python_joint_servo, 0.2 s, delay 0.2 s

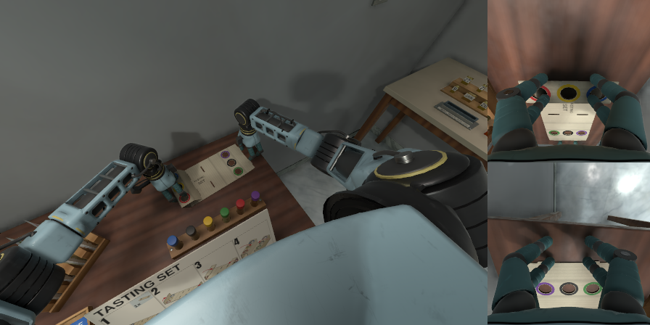R joints 32 32 -37 66 39 -82 -167, 513 -323 796, 0 -7 -100, -100 -4 0, 45, tips 19 -30 131, 19 31 131, -19 30 131, -19 -31 131. L joints 55 9 -78 62 -119 73 53, 501 4 826, 1 -13 -99, 100 4 0, 60, tips 18 38 131, 19 -38 132, -19 -39 131, -19 39 131. Torso joints 786. Base. Camera 112 -38 1472, 45 -29 -84, -54 -84 0
right.servo_j([0.562, 0.555, -0.645, 1.158, 0.686, -1.439, -2.910])
right.gripper.move(0.045)
right.move_thumb(0.019, -0.030, 0.131)
right.move_index(0.019, 0.031, 0.131)
right.move_middle(-0.019, 0.030, 0.131)
right.move_ring(-0.019, -0.031, 0.131)
left.servo_j([0.954, 0.161, -1.354, 1.081, -2.080, 1.266, 0.933])
left.gripper.move(0.060)
left.move_thumb(0.018, 0.038, 0.131)
left.move_index(0.019, -0.038, 0.132)
left.move_middle(-0.019, -0.039, 0.131)
left.move_ring(-0.019, 0.039, 0.131)
torso.move(0.786)
base.move(0.000, 0.000, 0.000)

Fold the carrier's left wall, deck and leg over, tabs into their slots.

right.servo_j([0.567, 0.549, -0.648, 1.147, 0.687, -1.437, -2.913])
right.move_middle(-0.019, 0.031, 0.131)
right.move_ring(-0.019, -0.031, 0.130)
left.servo_j([0.969, 0.069, -1.360, 0.987, -2.082, 1.258, 0.935])
left.gripper.move(0.061)
left.move_middle(-0.019, -0.036, 0.131)
left.move_ring(-0.019, 0.036, 0.131)
